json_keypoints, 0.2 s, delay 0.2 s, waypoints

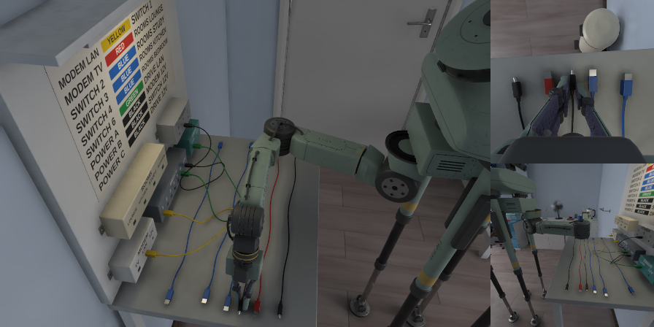R 611 312 22, 1 26 -97, 100 -7 0, 11. Base. Camera 530 758 894, 12 -74 -67, -99 -16 0
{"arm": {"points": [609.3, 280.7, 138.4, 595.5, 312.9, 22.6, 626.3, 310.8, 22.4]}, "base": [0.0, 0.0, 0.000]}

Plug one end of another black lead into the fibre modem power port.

{"arm": {"points": [611.4, 280.2, 155.4, 603.0, 311.7, 39.5, 622.9, 310.4, 39.4]}, "base": [-0.4, -0.2, 0.000]}
